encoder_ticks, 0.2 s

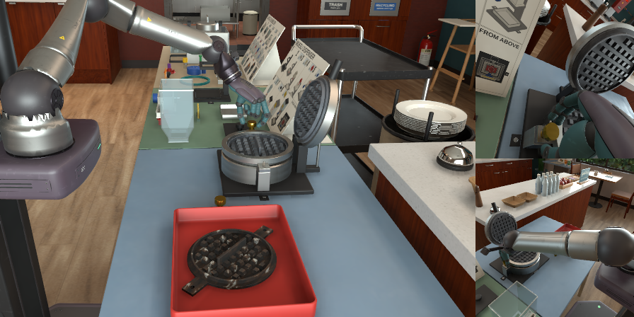R joints -82 64 -62 83 30 40 49, 534 362 111, 0 1 -100, 95 -32 -1, 37, tips 15 20 124, 24 73 126, 7 73 125, -10 40 65, -21 39 59. Torso joints 636. Base. Camera 468 -865 581, 2 90 -44, 100 -1 2
1113,2772,1343,2989,2385,2499,2601,37,15,20,124,24,73,126,7,73,125,-10,40,65,-21,39,59,636,0,0,2048

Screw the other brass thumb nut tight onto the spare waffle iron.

1111,2764,1340,2990,2381,2503,2596,38,15,21,124,24,74,126,7,73,125,-10,40,65,-21,40,59,636,0,0,2048
